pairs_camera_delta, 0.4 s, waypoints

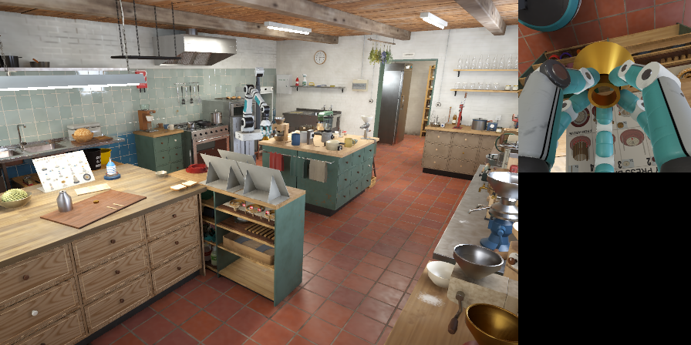R 64 -371 3282, 1 96 29, -24 29 -93, 26, tips 0 -22 147, 21 -7 147, 12 16 146, -12 16 146, -21 -7 147. Base. Camera 975, 0 -96 -30

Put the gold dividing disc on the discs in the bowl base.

position x=+0 y=+0 z=+0 rotation rx=+0.0 ry=+0.0 rz=+0.0 grip=-15 thumb thumb_x=+1 thumb_y=+11 thumb_z=-6 index index_x=-9 index_y=+4 index_z=-5 middle middle_x=-6 middle_y=-9 middle_z=-5 ring ring_x=+9 ring_y=-14 ring_z=-9 little little_x=+8 little_y=+2 little_z=-4 | base forward=-77 left=-45 turn_left=+0.7
